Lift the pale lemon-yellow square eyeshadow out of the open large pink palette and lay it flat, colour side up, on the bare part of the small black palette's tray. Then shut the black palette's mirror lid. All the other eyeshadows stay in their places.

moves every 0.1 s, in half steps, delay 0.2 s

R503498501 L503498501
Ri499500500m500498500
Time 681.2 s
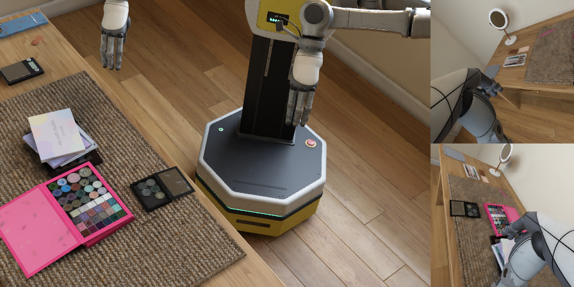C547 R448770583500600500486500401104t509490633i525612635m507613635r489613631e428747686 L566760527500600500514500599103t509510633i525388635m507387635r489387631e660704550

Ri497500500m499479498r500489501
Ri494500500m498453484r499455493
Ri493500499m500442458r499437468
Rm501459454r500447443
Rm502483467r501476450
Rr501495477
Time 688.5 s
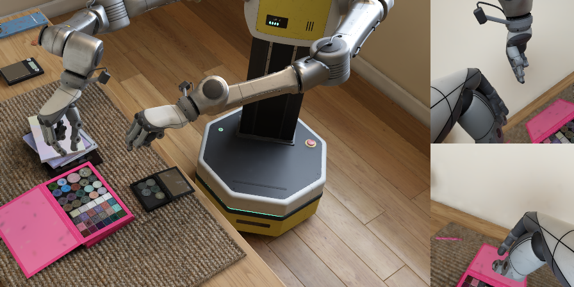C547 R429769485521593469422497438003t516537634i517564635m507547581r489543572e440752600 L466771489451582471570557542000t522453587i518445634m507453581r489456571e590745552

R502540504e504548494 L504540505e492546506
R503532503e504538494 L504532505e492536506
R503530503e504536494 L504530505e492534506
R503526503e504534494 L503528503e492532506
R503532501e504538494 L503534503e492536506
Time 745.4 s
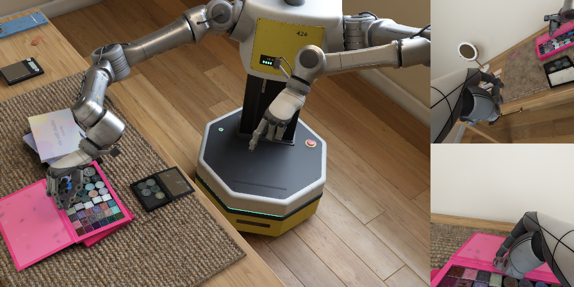C547 R421818482490581443409469472000t517542634i518558635m507547580r489543571e438800605 L553786520490598485553518583000t527415602i531382631m506456571r490459563e661728559

R508488503493538494500e520460459
R508490503494538492500e524460458
R510494503496536491500e529462454
R510494503497536493500e531464455
R510496503495536493500e535466453
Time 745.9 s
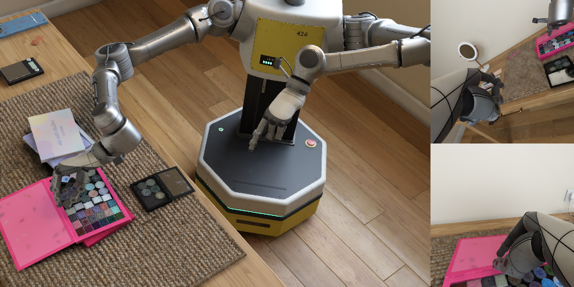C547 R422817482477579443403476506000t517540634i517560635m507547580r489543572e443790596 L553786520490598485553518583000t527415602i531382631m506456571r490459563e661728559

R510498503494538492500e540466451 Le497504497
R509498501494538492500e545466447
R511500500495536493500e550468447
R512502502497536493500e555470449
R512504502496536491500e559478448
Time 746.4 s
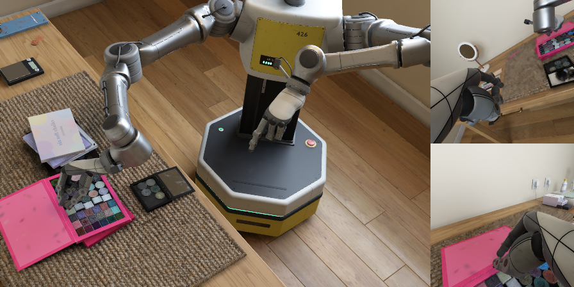C547 R423817482464578449409484539000t517540634i517560635m507547580r489543572e453781584 L553786520490598485553518583000t527415602i531382631m506456571r490459563e661728559

R512504502494536492500e562482451
R509506501494536492500e571482447
R509506501495536493500e583484444
R511504500495532493500e583494451
R509504501496526495500
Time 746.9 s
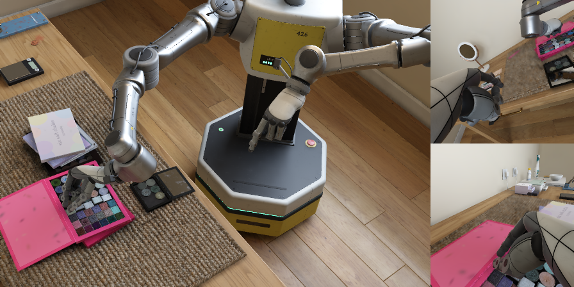C547 R425820483455579459427493568000t517540634i517560635m507547580r489543572e469775572 L553786520490598485553518583000t527415602i531382631m506456571r490459563e661728559

R508506503497520497500
R506504504499512498500
R504500505499506498500
hold
hold
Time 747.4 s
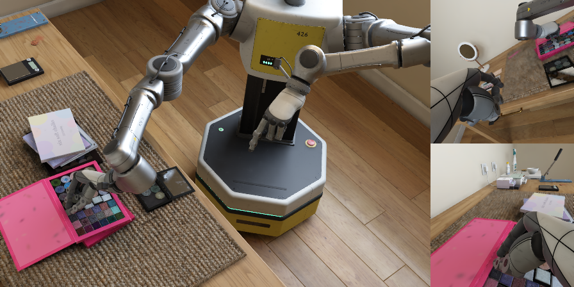C547 R426821482451580465439497579000t517540634i517560635m507547580r489543572e482775564 L553786520490598485553518583000t527415602i531382631m506456571r490459563e661728559

hold
R502498506
hold
R503500507
R503502507500502500500
R501504508
R503504507
R501502508500502500500
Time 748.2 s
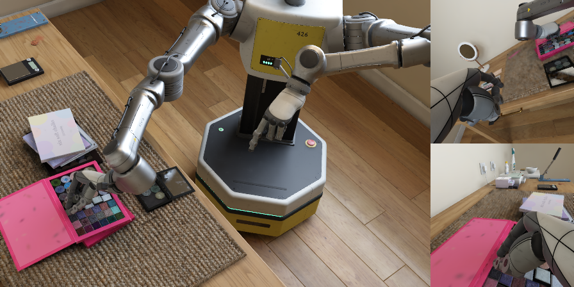C547 R426822482451580465439498579000t517540634i517560635m507547580r489543572e483775564 L553786520490598485553518583000t527415602i531382631m506456571r490459563e661728559

hold
R505498507
hold
hold
hold
